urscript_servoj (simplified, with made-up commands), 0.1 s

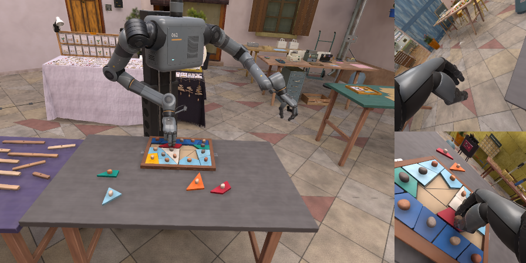R joints -48 18 -45 116 -59 -62 89, 231 -151 38, 1 -1 -100, 82 -57 1, 8, tips 16 33 124, 24 57 125, 6 58 124, -14 43 56. L joints -1 69 -25 105 29 -47 58, 532 439 151, 1 0 -100, -96 -28 -1, 27, tips 17 -25 123, 25 -68 125, 6 -69 125, -13 -40 67. Torso joints 708. Base. Camera 1042 -733 674, -64 60 -49, 66 75 6
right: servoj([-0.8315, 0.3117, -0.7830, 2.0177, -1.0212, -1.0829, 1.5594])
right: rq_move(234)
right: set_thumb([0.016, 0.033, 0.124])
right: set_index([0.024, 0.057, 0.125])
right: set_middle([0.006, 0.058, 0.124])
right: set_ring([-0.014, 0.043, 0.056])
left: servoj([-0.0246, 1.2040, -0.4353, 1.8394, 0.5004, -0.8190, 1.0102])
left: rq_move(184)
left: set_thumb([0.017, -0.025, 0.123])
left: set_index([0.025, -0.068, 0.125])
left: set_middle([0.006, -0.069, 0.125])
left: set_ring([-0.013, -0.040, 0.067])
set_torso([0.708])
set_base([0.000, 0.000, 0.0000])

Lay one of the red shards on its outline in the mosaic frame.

right: servoj([-0.8238, 0.3108, -0.7759, 2.0050, -1.0157, -1.0752, 1.5639])
right: rq_move(255)
right: set_thumb([0.020, 0.051, 0.118])
right: set_index([0.024, 0.047, 0.122])
right: set_middle([0.006, 0.051, 0.121])
right: set_ring([-0.013, 0.043, 0.056])
left: set_index([0.025, -0.069, 0.125])
left: set_ring([-0.013, -0.040, 0.066])
set_base([0.000, 0.000, -0.0003])
